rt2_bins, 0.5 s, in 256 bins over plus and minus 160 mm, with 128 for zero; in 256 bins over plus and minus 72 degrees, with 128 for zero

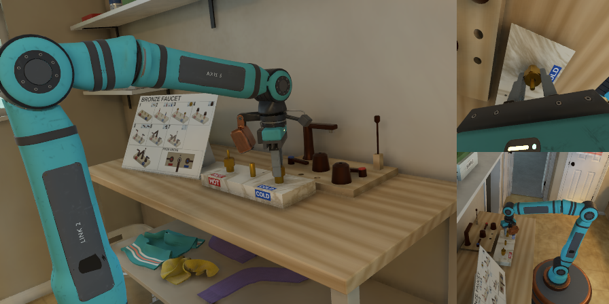R 555 5 75, 0 0 -100, -78 -63 0, 30. Base. Camera -113 -763 382, 54 81 -23, 81 -58 -11

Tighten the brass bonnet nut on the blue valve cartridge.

0 128 128 128 128 128 29 212 128 128 128
